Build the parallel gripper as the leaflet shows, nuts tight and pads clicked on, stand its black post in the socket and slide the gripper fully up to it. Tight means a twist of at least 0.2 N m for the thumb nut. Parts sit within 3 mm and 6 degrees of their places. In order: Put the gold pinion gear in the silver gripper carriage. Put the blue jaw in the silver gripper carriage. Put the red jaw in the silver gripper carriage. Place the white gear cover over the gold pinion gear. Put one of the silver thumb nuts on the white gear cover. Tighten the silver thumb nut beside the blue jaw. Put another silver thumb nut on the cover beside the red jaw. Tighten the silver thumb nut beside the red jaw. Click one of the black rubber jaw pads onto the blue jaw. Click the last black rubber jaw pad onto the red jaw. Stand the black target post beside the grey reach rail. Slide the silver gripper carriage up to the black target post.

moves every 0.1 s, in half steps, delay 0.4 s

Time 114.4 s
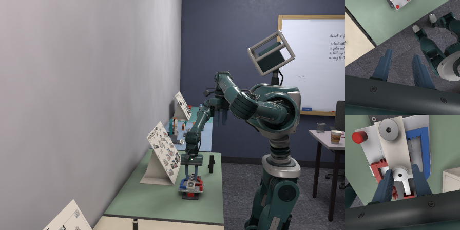C511 R525664634500600500400500491033e555581698 L555587608500600500579500561036e564551536

R500500500502382499500
R500500500502380499500
R500502500502380499500
R500502500499380498500
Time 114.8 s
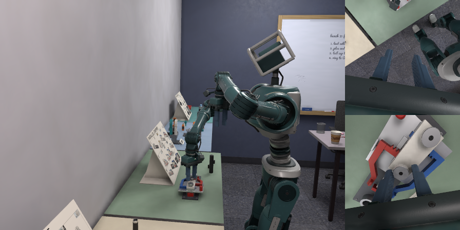C511 R525664634500600500442500419033e555582698 L555587608500600500579500561036e564551536

R500500500499380498500
R498498501502382499500
R500500500502406499467
R500500500500452500500
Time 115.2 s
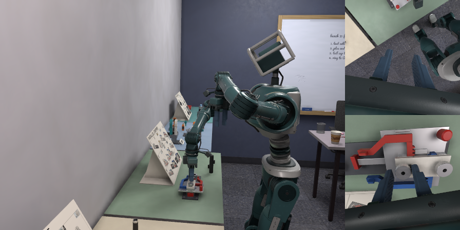C511 R525665634500600500525500403033e555582698 L555587608500600500579500561036e564551536

hold
hold
R495500507501528502500
R495500507501574502500
